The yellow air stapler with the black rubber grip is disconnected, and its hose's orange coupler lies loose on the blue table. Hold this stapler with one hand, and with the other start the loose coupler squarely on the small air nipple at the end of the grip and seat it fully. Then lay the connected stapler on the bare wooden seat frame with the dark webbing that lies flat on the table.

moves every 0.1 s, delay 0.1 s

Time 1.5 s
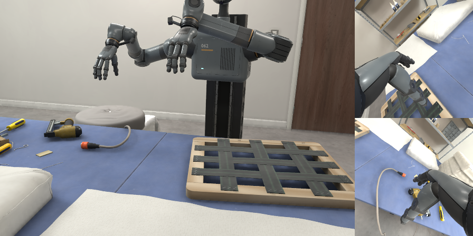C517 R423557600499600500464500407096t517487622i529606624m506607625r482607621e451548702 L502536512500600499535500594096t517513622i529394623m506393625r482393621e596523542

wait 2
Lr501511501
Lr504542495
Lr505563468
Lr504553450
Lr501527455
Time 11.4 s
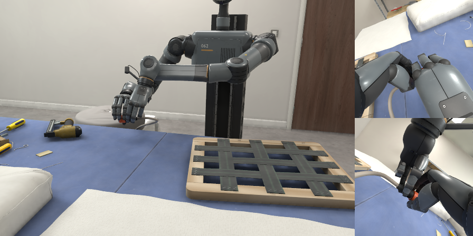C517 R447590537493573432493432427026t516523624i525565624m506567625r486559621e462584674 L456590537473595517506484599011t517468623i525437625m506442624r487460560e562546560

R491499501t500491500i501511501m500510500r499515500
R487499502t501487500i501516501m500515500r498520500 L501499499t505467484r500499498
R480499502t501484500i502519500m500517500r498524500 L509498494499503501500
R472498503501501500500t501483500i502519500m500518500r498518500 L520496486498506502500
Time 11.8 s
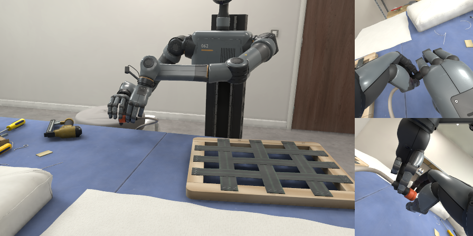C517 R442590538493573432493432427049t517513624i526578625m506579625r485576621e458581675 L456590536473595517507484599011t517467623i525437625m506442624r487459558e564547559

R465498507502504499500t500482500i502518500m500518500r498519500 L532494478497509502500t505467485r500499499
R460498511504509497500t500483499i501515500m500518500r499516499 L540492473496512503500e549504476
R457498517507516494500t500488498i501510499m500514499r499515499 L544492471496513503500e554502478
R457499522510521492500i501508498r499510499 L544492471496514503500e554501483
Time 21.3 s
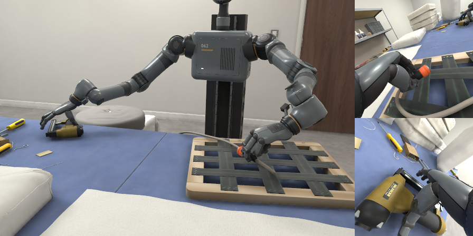C517 R367616580489599497404489473096t517463606i531626610m506627611r480627608e451577660 L559598465466592517588526539011t516467623i525437625m506443625r486457556e624548547

hold
Rt500503502
R500500500 Lt499470487
hold
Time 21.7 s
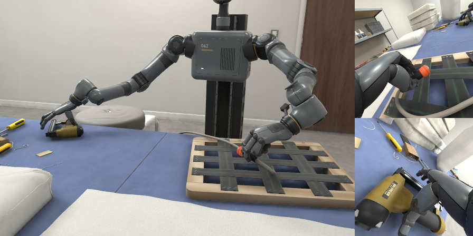C517 R367616580489599497404489473096t517466608i531626610m506627611r480627608e451577660 L559598465466592517588526539011t517467623i525437625m506443625r486457556e624548547

hold
Rt499503504i499494504m500495504r501494504
R500501500t499504505
Rt500505505i499495504m500495504r501494504
Rt500505504i500496503m500495504r500495504
Rt500505503i500497503m500495504
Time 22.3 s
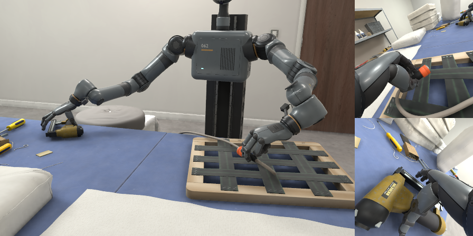C517 R367616581489599497404489473096t517471614i531621614m506622615r481621612e451577660 L559598465466592517588526539011t517467623i525437625m506443625r486457556e624548547

Ri500496503m500495504r500496503
R499499499i499496503m500494503r501495503
R498500499t500499500i499494504m500494504r501495503
R497500499t500496498m500494503r500495503
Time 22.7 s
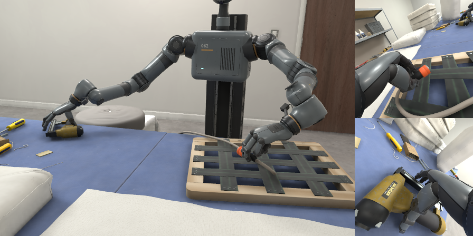C517 R367616580489599497404489473096t517474616i530616617m506616620r481615616e451577660 L559598465466592517588526539011t517467623i525437625m506443625r486457556e624548547

Ri499494503m500495503r500496503
Ri499494504m500495503r500496503
Rm500495502r500495503
Ri500496503m500495502r501494502
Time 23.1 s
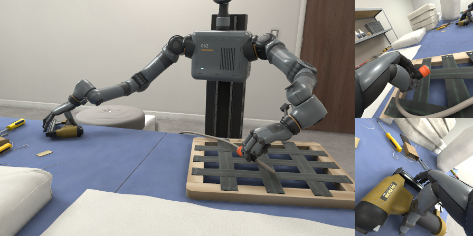C517 R366616580489599497404489473096t517470614i529609622m506609624r482610620e451577660 L559598465466592517588526539011t517467623i525437625m506443625r486457556e624548547

Ri499495502m500495501r501494501
Ri500499500m500495500r500495500
R500500500m500495500r500495500
R501501500m500495500r500495500
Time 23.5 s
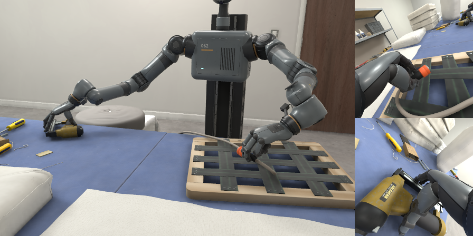C517 R366616580489599497404488473096t517470614i529607623m506603625r482603621e451577659 L559598465466592517588526539011t517467623i525437625m506443625r486457556e624548547

Rm500495500r500495500
Rm500495500r500495500
Rm500495500r500499500
Rt500507504i500495502m500498500r500499500
Rt500520509i499487504m500495500r500497501
Rt500519508
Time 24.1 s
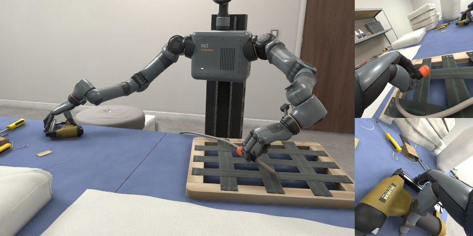C517 R366616580489599497404488473096t517471614i529606624m506598624r483599621e451577659 L559598465466592517588526539011t517467623i525437625m506443625r486457556e624548547

Rt500504502i500498501m500498500r500499500
R501501500t500496498i500502499m500500501r500500499
R501500500t500497497i500503499m500501500r500501500
R503500501t500497496i500503499m500501500r500502500
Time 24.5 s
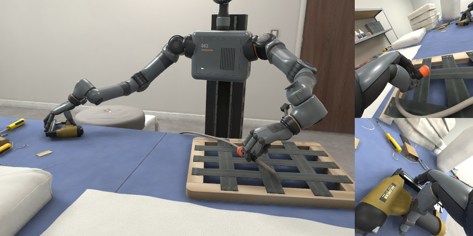C517 R366616580489599497404489473096t516470614i529607623m506599625r483599620e451576659 L559598465466592517588526539011t517467623i525437625m506443625r486457556e624548547

R504500502t500497496i500504498m500502500r500503500
R504499501t501495495i501508496m500507500r499506500
R505499501t501494494i502516487m500514495r498518493
R505499501t501496496i502517486m500522488r498520490
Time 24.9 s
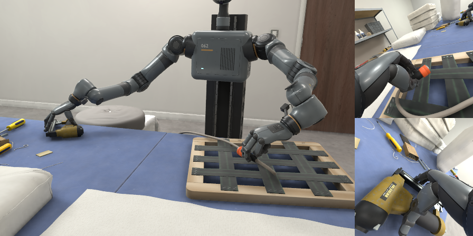C517 R367616580489599497404489473096t517465608i530612621m506605625r482605621e451577660 L559598465466592517588526539011t517467623i525437625m506443625r486457556e624548547

R503499501t500498499i501510490m500514491r499513492
Ri500503497m500511492r499508494
Rt499500500i500499502m500504497
Rt500501500
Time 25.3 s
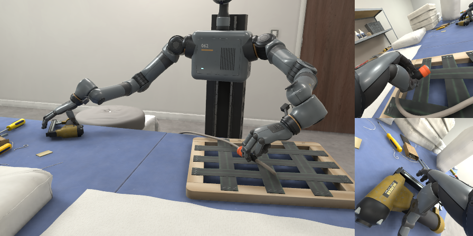C517 R368616581489599497404489473096t517464607i531625610m506623614r480623611e452577661 L559598465466592517588526539011t517467623i525437625m506443625r486457556e624548547

Rt500503501i500499501 Lt500470488i498522491m500517489
Rt500504503
Rt500504503
Rt500503502
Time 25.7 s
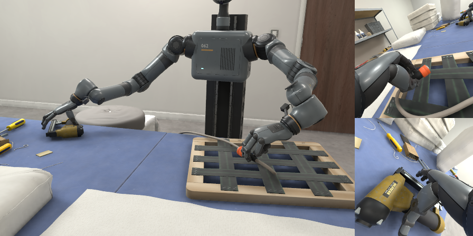C517 R368616581489599497404489473096t517466609i531624611m506625613r480625610e451577661 L559598465466592517588526539011t517468623i525437625m506443624r486457556e624548547

R501499499
hold
hold
R500500500
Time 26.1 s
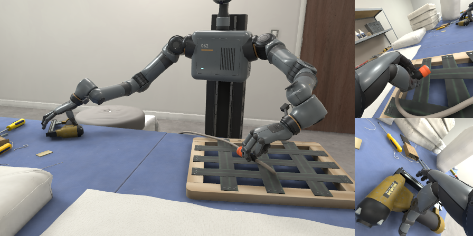C517 R368616581489599497404489473096t517469610i531624611m506625613r480625610e451577661 L559598465466592517588526539011t517468623i525437625m506443624r486457556e624548547

Rt500502504i499495504m500495504r501495504
Rt500504505
Rt500504505i499495504m500495504r501494504
Rt500504503i499495504m500495504r501494504
Ri499495503m500495503r501495504
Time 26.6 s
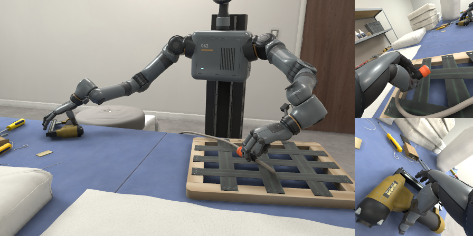C517 R368616581489599497404489473096t518475617i530619616m506619618r481618614e451577661 L559598465466592517588526539011t517468623i525437625m506443624r486457556e624548547

Rt499504501i499494504m500495504r500495503
Rt499509504i499494504m500495503r501495503
Rt500501499i499495503m500495503r501494503
Rt500500499i499493504m500494503
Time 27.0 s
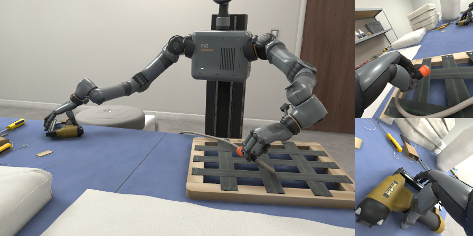C517 R368616581489599497404489473096t517481619i530612621m506613622r482612618e451577661 L559598465466592517588526539011t517468623i525437625m506443624r486457556e624548547

Rt500500499m500495503r500495503
Ri500498501m500495502r500496502
Rt500505503m500495501r500495501
Rt500505503m500495500r500497500
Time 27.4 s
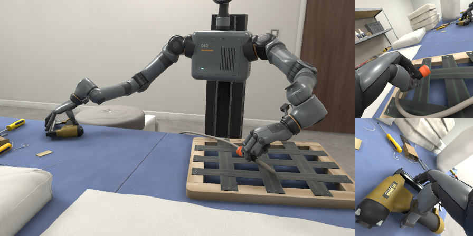C517 R368615580489599497404488473096t517481619i530611622m506607624r482607621e451577661 L559598465466592517588526539011t517468623i525437625m506443624r486457556e624548547

Rt500505503i500499500m500501500r500501500
Rt500505502m500501500r500501500
Rt500508503i499493503m500497501r500498501
Rt500513503i499491503m500494500r500499500
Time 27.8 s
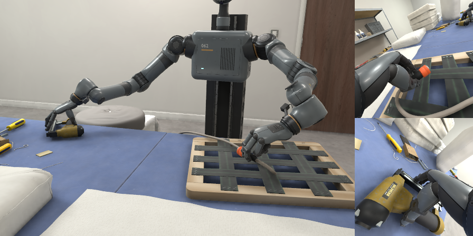C517 R368615581489599497404488473096t517484621i529609622m506606625r482606621e451577661 L559598465466592517588526539011t517468623i525437625m506443624r486457556e624548547

Rt500509503i499492503m500496501r500498501
Rt501510503 L500501500
Rt501510503i500493503m500497501
Rt501512503i499492503m500496500
hold
Rt501514503i499491503m500496500
hold
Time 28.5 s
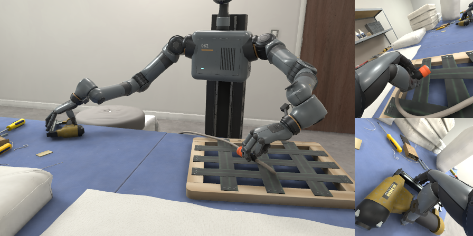C517 R369615581489599497404489473096t517487621i529609622m506606624r482607621e451577661 L559598466466592517588526539011t517468623i525437625m506443624r486457556e624548547

Rt501514504i499489504m500494501r500498500
Rt501514503i499487504m500493501
Rt501516503r500497501
R499502500t501519504i499487504
hold
R498502499t501520504i499486505m500493501
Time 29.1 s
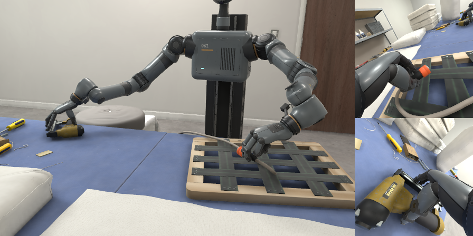C517 R368615581489599497404489473096t517486621i529608622m506605625r482606622e451577661 L559598466466592517588526539011t517468623i525437625m506443624r486457556e624548547

hold
Rt501523504i499485504
R498502499t501524504i499484504m500491500
hold
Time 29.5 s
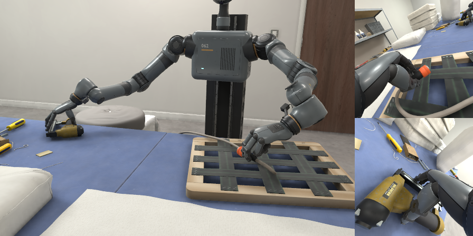C517 R368615580489599497404489473096t517487621i529608623m506605625r482606621e451577660 L559598466466592517588526539011t517468623i525437625m506443624r486457556e624548547

Rt501525504i499483505m500490501r500496501
hold
Rt501526504i499481505m500489501r500495501
Rt501527504i499479506m500488501r500495501
Rt501529504i499479505r500495501
Rt501526504i499482505m500489501r500497501
R500503500t500519503i499485504m500492501
R500504500t500513503i499489504m500493501r500498500
